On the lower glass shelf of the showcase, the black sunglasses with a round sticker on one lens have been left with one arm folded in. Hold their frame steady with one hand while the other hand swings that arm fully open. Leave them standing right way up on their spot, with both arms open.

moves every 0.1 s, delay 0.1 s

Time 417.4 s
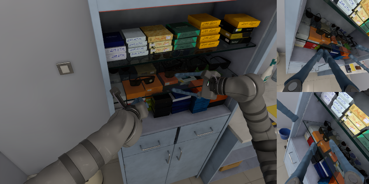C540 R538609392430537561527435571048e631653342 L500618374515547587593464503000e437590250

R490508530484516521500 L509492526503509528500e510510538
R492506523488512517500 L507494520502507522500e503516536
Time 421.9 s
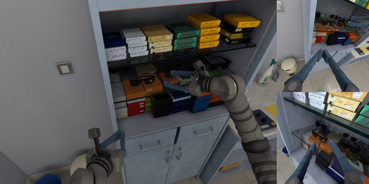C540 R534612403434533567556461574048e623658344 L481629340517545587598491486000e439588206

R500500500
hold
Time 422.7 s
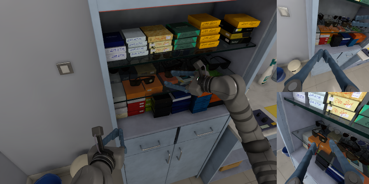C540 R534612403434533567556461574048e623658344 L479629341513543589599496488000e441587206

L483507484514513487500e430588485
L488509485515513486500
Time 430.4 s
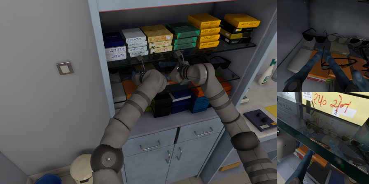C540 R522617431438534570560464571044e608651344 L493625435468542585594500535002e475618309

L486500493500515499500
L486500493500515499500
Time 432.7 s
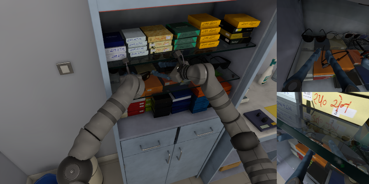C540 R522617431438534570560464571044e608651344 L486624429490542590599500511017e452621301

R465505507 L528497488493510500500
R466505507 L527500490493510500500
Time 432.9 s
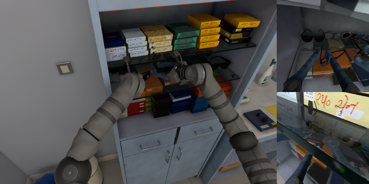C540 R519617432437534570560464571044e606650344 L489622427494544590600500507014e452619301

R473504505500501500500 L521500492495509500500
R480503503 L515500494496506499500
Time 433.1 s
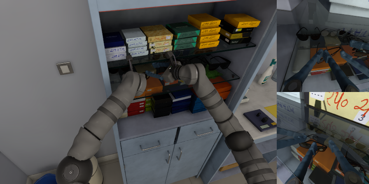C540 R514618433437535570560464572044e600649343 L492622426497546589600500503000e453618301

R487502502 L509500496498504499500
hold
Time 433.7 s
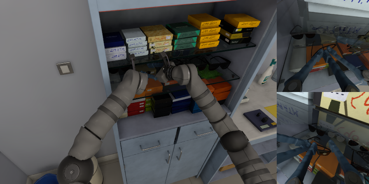C540 R507619434438535570560464571044e595648342 L498622424504550586600499495000e453618301

R512500513502501500500 L485499506503494501500
R516500521504502501500 L473499510506490501500
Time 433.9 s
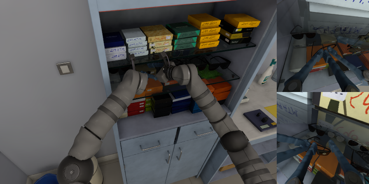C540 R508619434438535571560464571044e596648342 L497622424504550587600499496000e453618301

R515500525505503502500 L467500513508487501500
R510500519 L472504514507489500500
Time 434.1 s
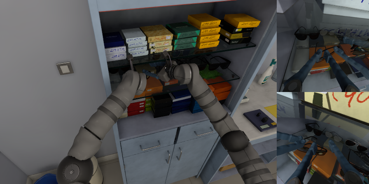C540 R511619438439533572562462569044e596648343 L492622426498547588600500502016e453618301

R505500511 L483510514
L493513511
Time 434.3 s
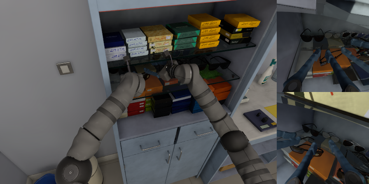C540 R512619441440530574563462568044e596649343 L487623428492543590600500509017e452619301

R500500501501500500500 L498513508
L499509504
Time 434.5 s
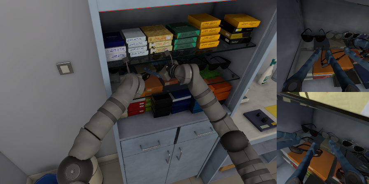C540 R513619442440530574563462567044e596649343 L486625430491543590599500510017e452620301

L500505502
hold
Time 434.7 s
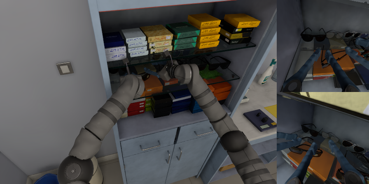C540 R513619442440530574563461567044e596649343 L486627431491543590599500510017e452621302

hold
L500501500500500500483
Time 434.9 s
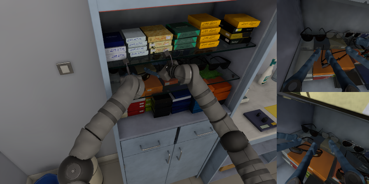C540 R513619442440529574563461567044e596649343 L486627431491542590599500510017e452621302

hold
hold
hold
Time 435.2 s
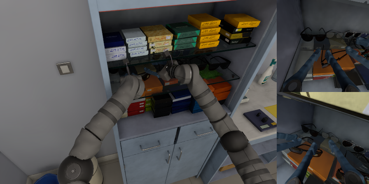C540 R513619442440529574563461567044e596649343 L486627431491542590599500510012e452621302

hold
hold
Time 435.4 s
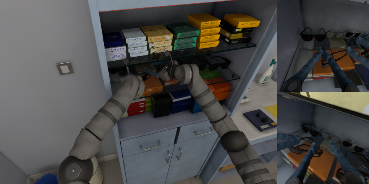C540 R513619442440530574563461567044e596649343 L486627431491542590599500510002e452621302

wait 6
R500501500
R500504500
R500506500
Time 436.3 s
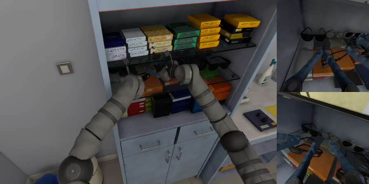C540 R513619442440530574563461567044e596649343 L486627431491542590599500510002e452621302

R500507500
R500506500
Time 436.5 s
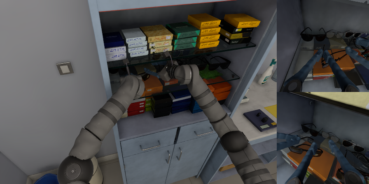C540 R513620442440530574563461567044e596650343 L486627431491542590599500510002e452621302

R500505500
R501504499
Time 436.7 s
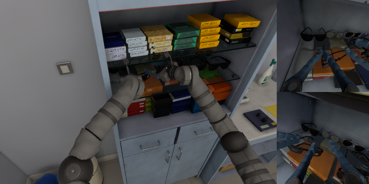C540 R513621442440529574563461567044e597651343 L486627431491542590599500510002e452621302

R502504498
R503503495
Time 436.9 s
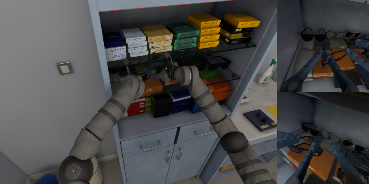C540 R513621442440529574563461567044e597651343 L486627431491542590599500510002e452621302

R505502492
R506502490
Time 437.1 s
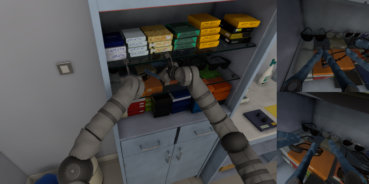C540 R513621441439529574563461567044e598652343 L486627431491542590599500510002e452621302

R506502489
R506502488
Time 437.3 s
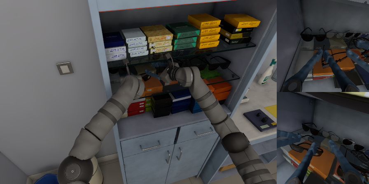C540 R514621440440529574563461567044e599653343 L486627431491542590599500510002e452621302

R505502488
R505502488
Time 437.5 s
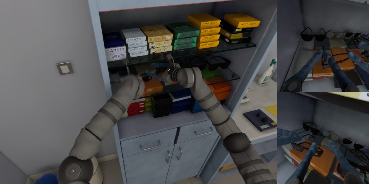C540 R515621438440529574563461567044e601654344 L486627431491542590599500510002e452621302

R504502490
R502502493
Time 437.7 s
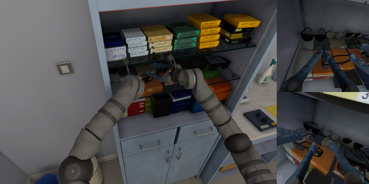C540 R516621436440529574563461567044e603655344 L486627431491542590599500510002e452621302

hold
hold
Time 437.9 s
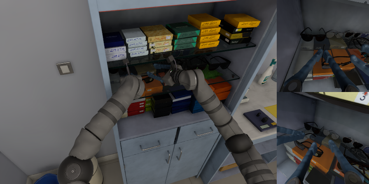C540 R516621434440529574563461567044e604655344 L486627431491542590599500510002e452621302

hold
R500500500 L500501500500500501511
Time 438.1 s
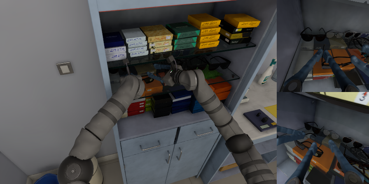C540 R516621434440529574563461567044e604655344 L486627431491542590599500510002e452621302

R500498500
R500496500
R500494500 L500499500
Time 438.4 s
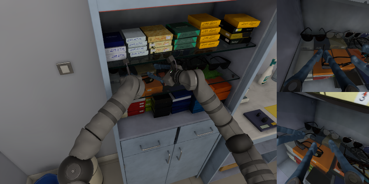C540 R516621434440529574563461567044e604655344 L486627431491542590599500510007e452621302

L500495499
L500491498
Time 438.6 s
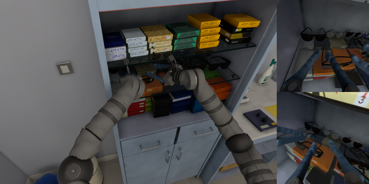C540 R516620434440530574563461567044e604654344 L486627431491542590599501510017e452621302

L501487494
L502485490500501499483
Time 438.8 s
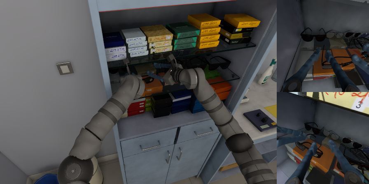C540 R516619434440530574563461567044e604654344 L486626431491542590599501510017e452621302

R495500500499499500500 L508487488499503499500
R489500501498499500500 L514493490497505500500
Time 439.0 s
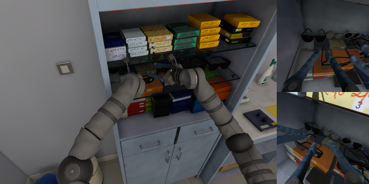C540 R516619434440530574563461567044e604654344 L487624429491542590600500510017e452620301

R482500501497498499500 L522498491495507500500
R479500502496498498500 L527499492494509500500
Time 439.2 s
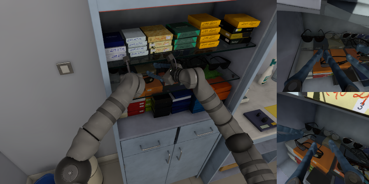C540 R515619434439530573563462568044e603653344 L488622427493543590600500508000e452619300

R480500501 L525499492494508500500
R484499501497499499500 L520499494495507500500
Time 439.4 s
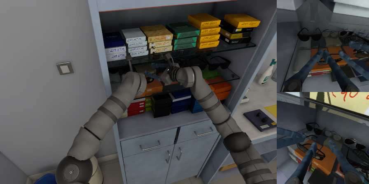C540 R512619434438532572561462569044e600651343 L492622426497546589600500503000e453618301

L513500496
R496500500
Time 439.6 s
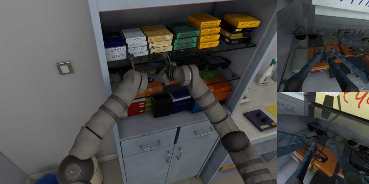C540 R509619434438534571561463570044e597649343 L496622425501549587600500499000e454617301

R498500500
hold
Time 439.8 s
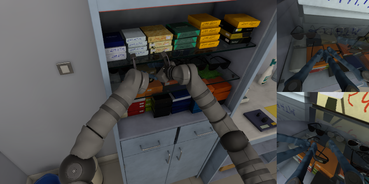C540 R508619435438535571560464571044e595648342 L498622425502550587600500497000e455617301

hold
R500500500
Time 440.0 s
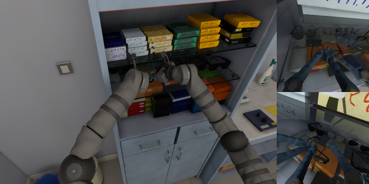C540 R508619435438535571560464571044e595648342 L498622425502550587600500497000e455617301

L499501500
L499504500
L499505500
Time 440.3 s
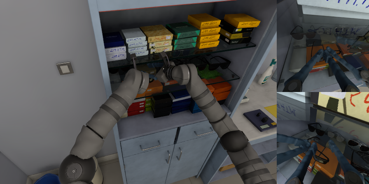C540 R508619435438535571560464571044e595648342 L498622425502550587600500497000e455617301

L500505500
hold
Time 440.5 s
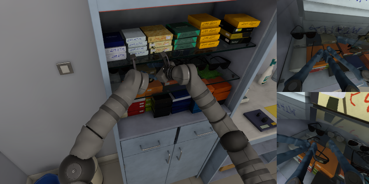C540 R508619435438535571561464571044e595648342 L498623425502550587600500497000e454617301

hold
hold
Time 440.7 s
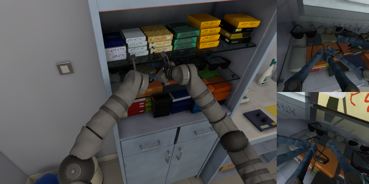C540 R508619435438535571561464571044e595648342 L498623425502550587600500497000e454618301

hold
L500501500
hold
L500502500
hold
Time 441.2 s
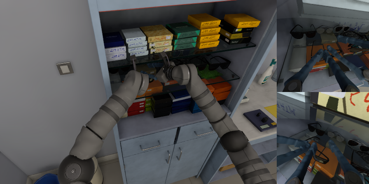C540 R508619435438535571561464571044e595648342 L498624425502550587600500497000e454618301

hold
R500503499 L500502501
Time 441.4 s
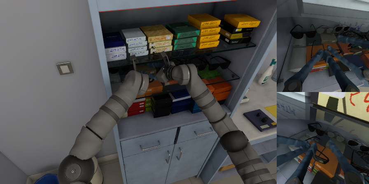C540 R508619435438535571561464571044e595648342 L498624424502550587600500497000e454618301

R500506499500500499500
R500509500
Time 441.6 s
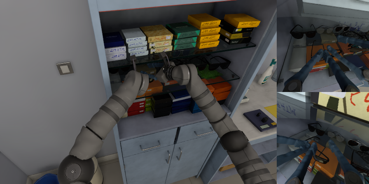C540 R508619434438535571560464571044e595648342 L498624425502550587600500497000e454618301

R500509501
R499507504
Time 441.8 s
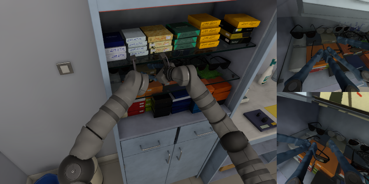C540 R508621434438535571560463571044e596649343 L498624425502550587600500497000e454618301

R499505506501501499500
R499503510502502498500
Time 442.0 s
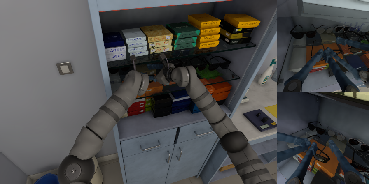C540 R508622435439535571560463571044e596650343 L498624425502550587600500497000e454618301

R500502513502504497500e494492498
R503501517503505497500e495487498
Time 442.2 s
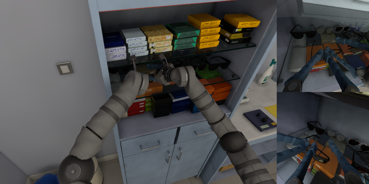C540 R507622436440535572561462570044e595649343 L498624425502550587600500497000e454618301

R504500519503506497500e495486497
R507500519503506497500e495488497
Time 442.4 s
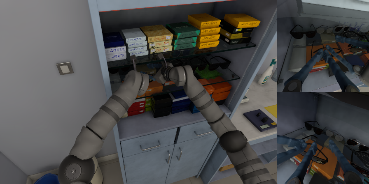C540 R508623439442535574562459567044e594647342 L498624425502550587600500497000e454618301

R508499518503505497500e495489497
R510499516503505497500e498490498
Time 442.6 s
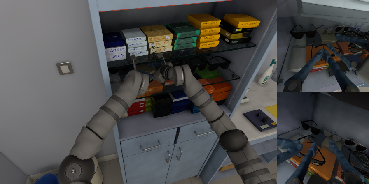C540 R509622442446535576563457564044e593645342 L498624425502550587600500497000e454618301

R512499515503506496500e500491498
R513498513503506496500e502493499
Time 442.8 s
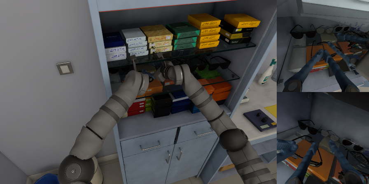C540 R510622445448534578564455562044e593644341 L498624425502550587600500497000e454618301

R514499511503505496500
R513500508503504497500
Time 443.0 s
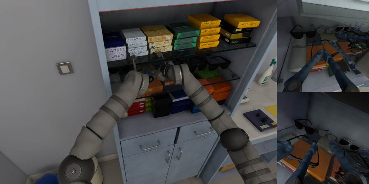C540 R512622447452534581565453559044e593642341 L498624425502550587600500497000e454618301

R511499506502504498500
R508499504502503498500
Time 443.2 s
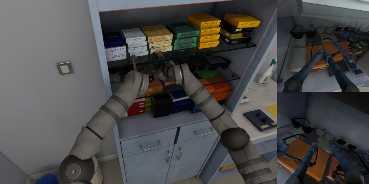C540 R514622448454533582566450557044e593642341 L498624425502550587600500497000e454618301

R506500503
hold
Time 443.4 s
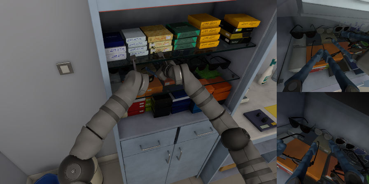C540 R516622449456533583566449555044e594642341 L498624425502550587600500497000e454618301

R503500501500501499500
hold
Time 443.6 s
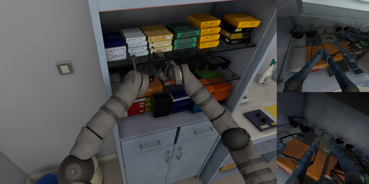C540 R516622449456533584566449555044e594642341 L498624425502550587600500497000e454618301

hold
hold
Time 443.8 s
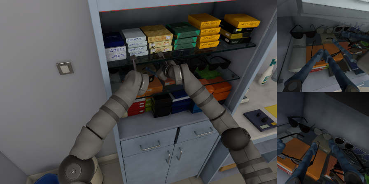C540 R516622449456533584566449555044e594641341 L498624425502550587600500497000e454618301

R499498500
R498496499
R499492495 L499499500
